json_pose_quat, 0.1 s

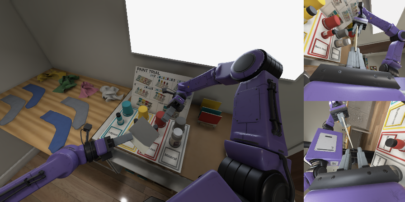R 396 -260 219, -43 87 -25, 48 -1 -88, 22. L 372 -68 248, 4 -97 -22, -46 -21 86, 2. Base. Camera 121 -39 684, 63 -33 -70, -47 -88 0
{"right": {"position": [0.396, -0.260, 0.219], "rotation": [0.613, -0.711, -0.343, 0.005], "gripper": 0.022}, "left": {"position": [0.372, -0.068, 0.248], "rotation": [0.603, 0.762, -0.171, 0.165], "gripper": 0.002}, "base": [0.000, 0.000, 0.000]}

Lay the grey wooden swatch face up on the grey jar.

{"right": {"position": [0.392, -0.300, 0.209], "rotation": [0.529, -0.770, -0.356, 0.037]}, "left": {"rotation": [0.603, 0.761, -0.171, 0.166], "gripper": 0.000}}
